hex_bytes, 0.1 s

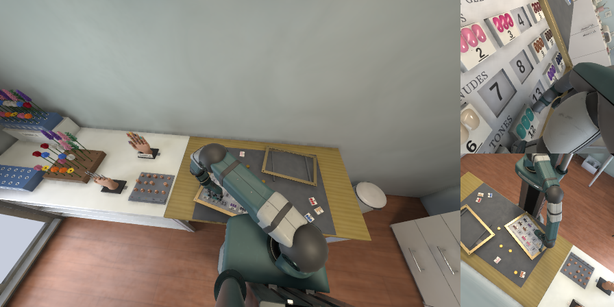R -93 930 304, -12 93 -35, 94 0 -33, 29, tips 16 17 124, 15 77 126, 7 45 62. Base. Camera 967, 0 83 56, 100 0 0

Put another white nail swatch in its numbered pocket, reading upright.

7F58007D5800800800A5C80D7F97FF800800800800800800800800800
